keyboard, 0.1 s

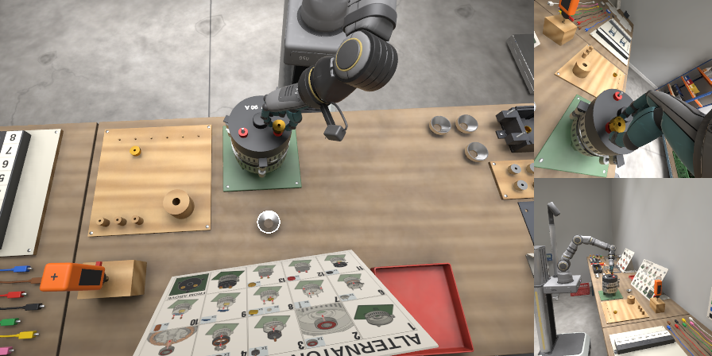R 30 482 289, 2 100 0, -96 1 28, 13, tips 11 22 104, 13 58 106, 5 38 53. Base. Camera 674, 1 94 35, 100 -1 0

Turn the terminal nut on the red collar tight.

> w1 q11 z3 thumb 0 -1 0 index 0 1 -1
